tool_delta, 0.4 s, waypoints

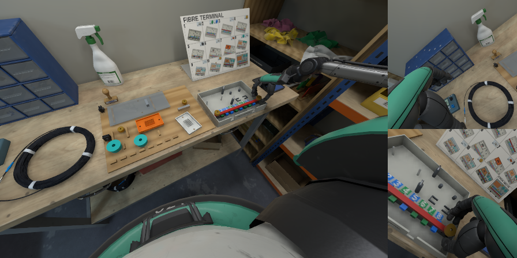R 317 409 478, 0 100 -1, -50 1 86, 34, tips 15 22 124, 24 71 126, 6 71 125, -10 40 66, -22 39 60. L -462 62 133, 1 100 0, 45 0 -89, 96, tips 15 12 123, 21 -106 124, 4 -106 125, -13 -107 122, -28 -104 102. Base. Head -18 52. Camera 1364, 1 82 57, 100 -2 0

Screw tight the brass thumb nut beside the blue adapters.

R499501499498500478501t500500500i500500500m500501500r500500500l500500500 L500500500 B500500500
